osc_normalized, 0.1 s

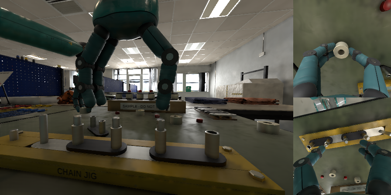R 331 36 95, 1 1 -100, 26 96 1, 87, tips 0 -52 146, 12 52 147, -12 51 147. L 612 274 35, 0 1 -100, -40 -92 -1, 30, tips 0 23 145, 12 -24 146, -12 -24 147. Base. Camera 185 3 101, 100 3 -5, 3 -100 0

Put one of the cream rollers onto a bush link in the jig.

[0.003, -0.163, -0.007, -0.006, 0.006, -0.104, -0.37, 0.000, 0.000, 0.000, 0.000, 0.000, 0.000, 0.000, 0.000, 0.000, -0.094, -0.057, 0.040, 0.000, 0.000, -0.071, 0.76, 0.000, 0.000, 0.000, 0.000, 0.000, 0.000, 0.000, 0.000, 0.000, 0.000, 0.000, 0.000]
